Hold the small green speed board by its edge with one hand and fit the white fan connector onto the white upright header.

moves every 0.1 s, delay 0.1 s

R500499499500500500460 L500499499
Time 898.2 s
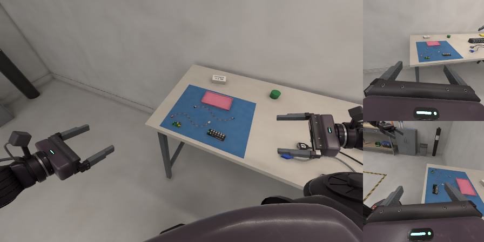C549 R577601322414540533529484595110e616517240 L440598317554533577580505441110e389596193

R498501501498501499460
R496503504496503498460
R493507508491507495500
R490510513486511493500
R487513517484515491460 L499500498
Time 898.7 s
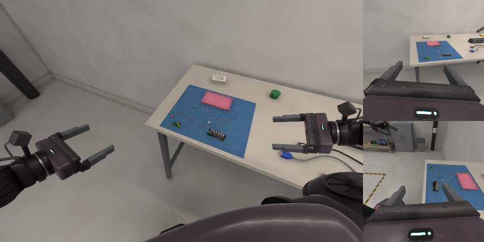C549 R575603326419548534535493593090e615515241 L440597317554534577580505441110e389596193

R486514519484517490460
R486515519484519490460
R486515519485520491470
R486515520486521492500
R486515520488522491500
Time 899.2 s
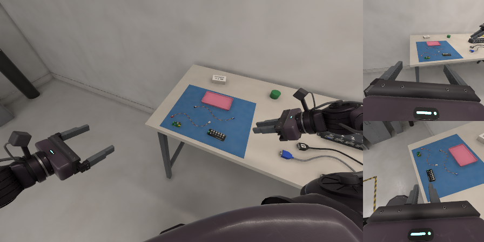C549 R567612337443571540565511575024e615512248 L440598317554534577580505441110e390596193

R486515520490523491500
R486515519491524492500
R486515520493525492500
R486514520495525492500
R488512517497522494500
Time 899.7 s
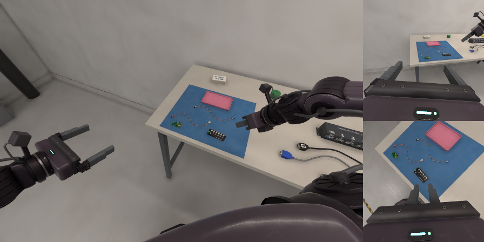C550 R559621349475586545593509536024e620521266 L440598317554534577581505441110e390596193

R492508513498516495500
R494506509499513496500
R495506508500513497500
R496507507500511497500
R497507505500509497500e487561519
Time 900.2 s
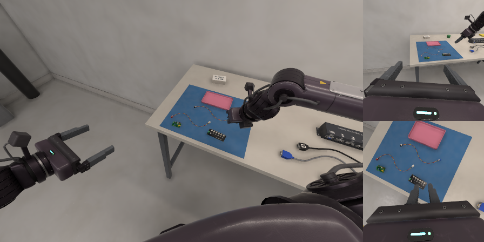C550 R555625356495588547600502507024e622550284 L440598317554534577580505441110e390596192

R496505504500508497500e484539520
R494504504501507498500e486518519
R493504504501506498500e487503520
R495504504500506498500e488497520
R495503504500507498500e489492521
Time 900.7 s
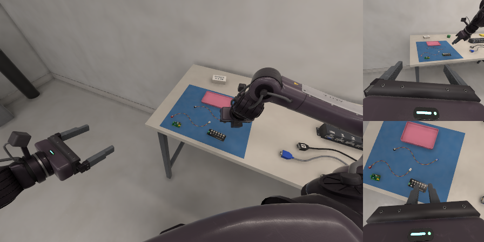C550 R552629359505588547600498493024e616568294 L440598317554534577581505441110e390596192

R497503505501507498500e486484521 L500500499500500500460
R496504506502508498500e485482522 L501500500500500500460
R496505506502509497500e482481525 L503501502499499500460
R495506507502510497500e476480527 L504503503498499501463
R495505508502510497500e474481526 L504503503
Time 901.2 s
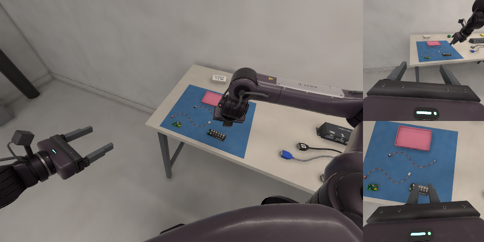C550 R550631363516586548597494477024e608560306 L441598318554535577581504442081e389596193

R495505507503510497500e472481525 L504503503498499501500
R493509510504514496500e457477531 L510507509495498502500
R489513515507520495500e434473538 L520514518491496503500
R487515520510523493500e420479535 L524520527489494504500
R487515521512523493500e413489526 L527522530488493505500
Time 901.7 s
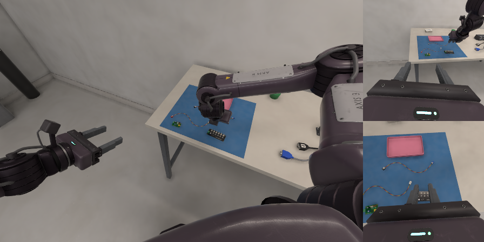C550 R545637370537579548586491449024e586547323 L448604325548545575584502445066e387597205

R487516519514522493500e415500515 L530522530487492505500
R487515517514520494500e419512506 L531521529487492505500
R489517512512515496500e437522500 L530520527489492506500
R492519509509510497500e456526496 L528519525490493506500
R497517504505505498500 L523515519492494505500
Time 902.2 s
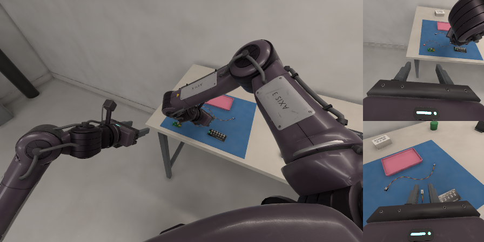C550 R539646379563562547561498421024e544548329 L464616341532565568591499458066e398605239

R499512500 L515510513495496503500
R500507498 L508505506497498502500
hold
hold
hold
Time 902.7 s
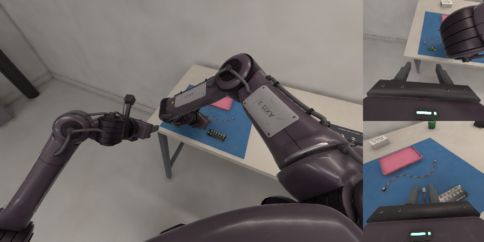C550 R538652380565560547559500419024e537555328 L469621346526572565593501463066e405605252

hold
hold
hold
R501498498 L501498498
hold
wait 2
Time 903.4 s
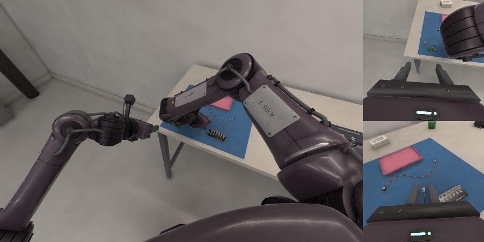C550 R538651380565560547559499419024e538555328 L469620346526572565593500463066e405605252

R501503499501499500500
R501507499501497500500
R501510499500496500500
R501511499500497501500
R501508499500498501500
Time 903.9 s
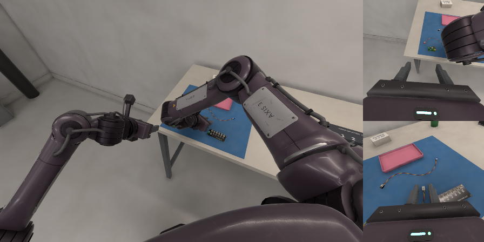C550 R538655380563560550562500422024e538556328 L469620346526572565593500463066e405605252

R500505499500499500500
R500502499
R500500499
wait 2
R501500499
R500501499
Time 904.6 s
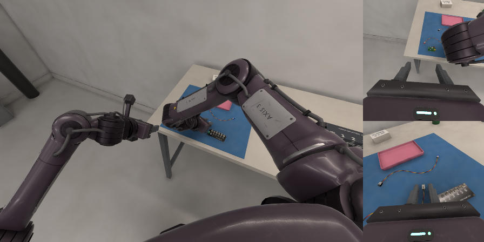C550 R538657380562560551563500423024e538558328 L469620346526572565593500463066e405605252

R500501499
hold
hold
R501500498
R501501499
R500501499
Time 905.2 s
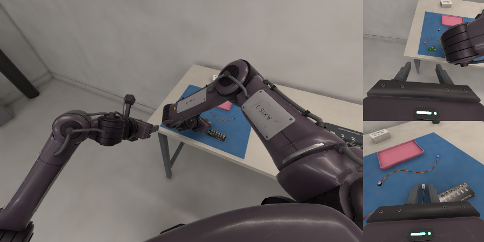C550 R538658380562560551563500423024e538559328 L469620346526572565593500463066e405605252

R500500499
L500500499
hold
hold
R501500500
R502499502500500500476
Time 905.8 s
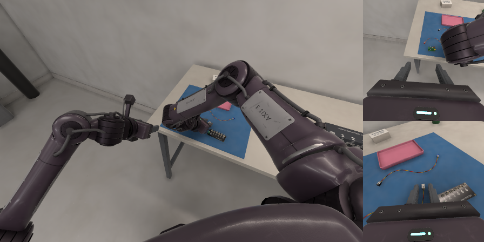C550 R538658381562560551563500423024e537559328 L469621346526572565593500463066e405605252

hold
hold
hold
hold
hold
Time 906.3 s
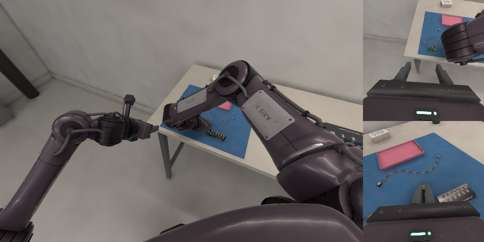C550 R539658381562560550563500423006e537559328 L469621346526572565593500463066e405605252

hold
R500493499
R500487499
R501485499
R501486498
R500491499
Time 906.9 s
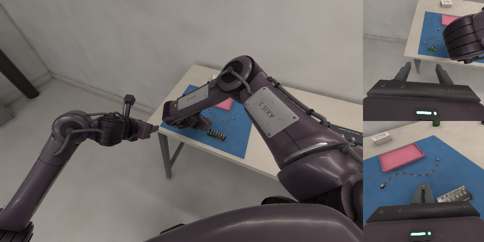C550 R539654381562560551563500423006e539556328 L469621346526572565593500463066e405605252

hold
hold
L500499499
R500498499500500501500 L501499500
R498495499498500504500 L505503504
R495491500495500508500 L511508509500499500500
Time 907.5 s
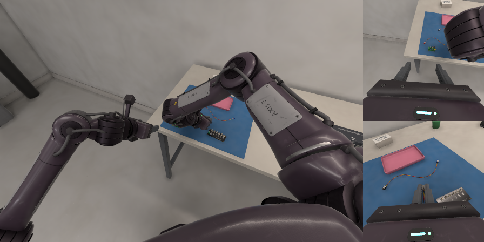C550 R539652381562560550563500423006e540554329 L469621346526572565593500463066e405605252

R491489502490501515500 L519513518
R487489504485501521500 L526519527
R484492505483501524500 L531523532
R482495505482501526500 L532525534e525500521
R482496504481501526500e530506498 L531526533
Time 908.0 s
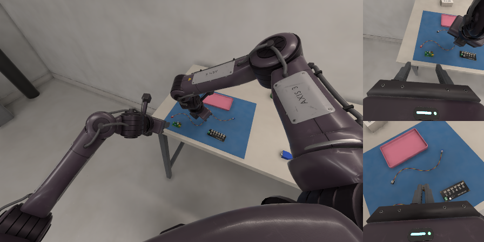C550 R532648383540585534562503421006e556545329 L481630359525572565593500463066e413605260

R482496504481501526500e522509498 L529525532
R482498504481502526500 L523525528
R481498504481502526500 L517525524501499499500
R481500503481501526500 L510523520
R481500503481501525500 L506520515
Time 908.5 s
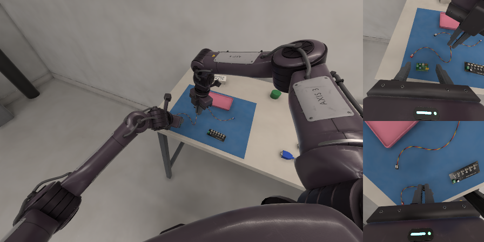C550 R522646386493600499558503418006e565548328 L495644376525572565593500464066e427603270

R483500503483502522500e455526503 L503514510
R483499503486502520500e458528500 L502508505
R486497501489501516500e471528497 L501504502
R491497498491500511500e483527495
R496498497494500507500e492520497
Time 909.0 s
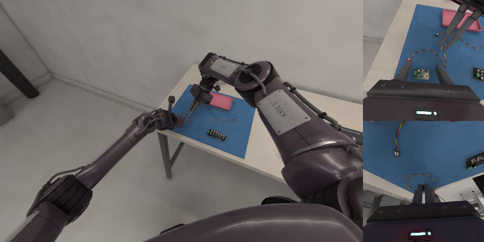C550 R514647389455584471555501417006e549562329 L497652381525572565593500464066e433601273

R499499496e496512498
Re497506499
hold
hold
hold
R500498495 L499499498
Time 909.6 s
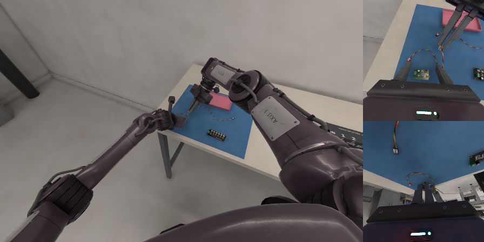C550 R512647389450580466555500417006e547566328 L497652381525572565593500464066e432601273

R499497494
R499497494
L499498498
hold
hold
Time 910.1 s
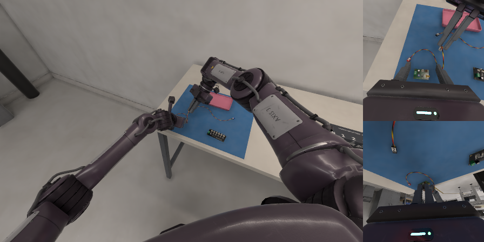C550 R512646389450580467555500417006e548565328 L497652381525572565593500464066e432601273

L498502498500500500488
L497504497
L497507497
L497509497
L498509498500500500500
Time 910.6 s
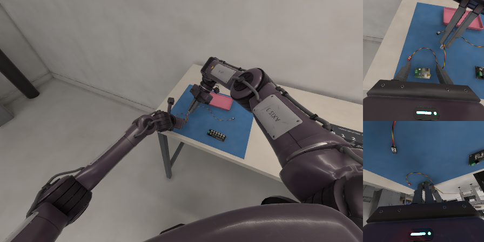C550 R512646389450580466555500417006e548565328 L496654381525572565593500464066e432602272

L499508499
L500505499
L500503499
hold
L499501499
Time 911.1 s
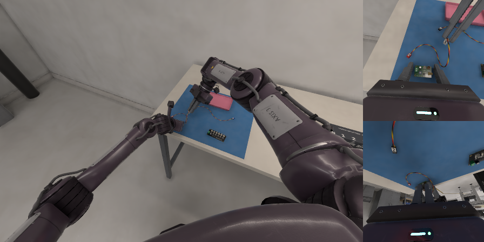C550 R512646389450580466555500417006e548565329 L496658381525572565593500464054e432602272

hold
L499501499499500500485
hold
hold
R499498496
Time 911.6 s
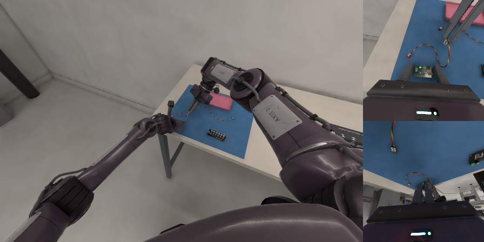C550 R512646389450580466555500417006e548565329 L496658381525572565593500464046e433602273

hold
hold
L500501499500500500494
hold
R500499497
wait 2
R496500495 L499499498500502500500
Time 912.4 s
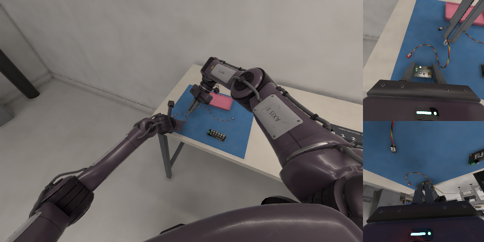C550 R512646389450580466555500417006e548564329 L496658381525572565593500464044e433602273

R492501492 L499498498499505500500
R487503488 L500496498498510501500
R483505484e498501500 L501495497498514501500
R480506481e497503500 L501496497499518501500
R479506481 L501498497499521500500
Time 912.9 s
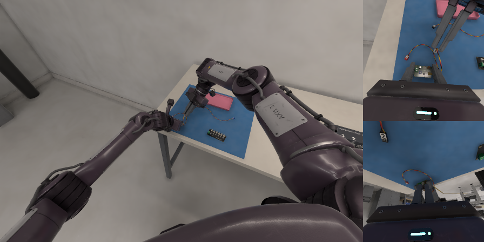C550 R506649384450580467555500417006e549563329 L496657380535574558586500448044e432599274

R482507484 L502498496499522499500
R487507487 L502499496500521499500
R492505491 L501500496501518499500
R496504494 L500501497502514498500
R499502496501500500500 L500501497502509498500
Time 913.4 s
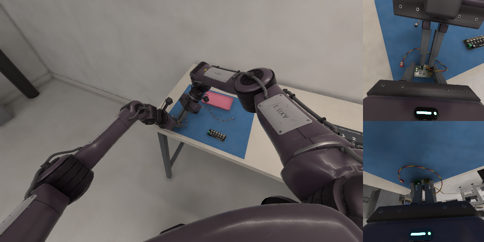C550 R498653378450580466555499417006e550564328 L498658379555573541560500420044e435590281

R500499496 L500501497501504499500
hold
hold
L499501497
hold
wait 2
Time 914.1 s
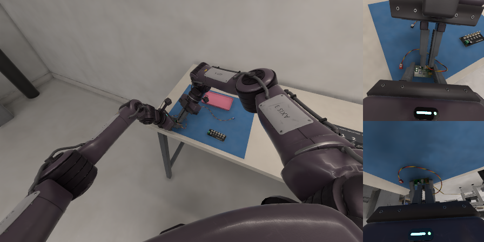C550 R498653378450580467555500417006e551565329 L498658380558572539555500417044e437588283

R499500498
hold
R500499498
hold
hold
hold
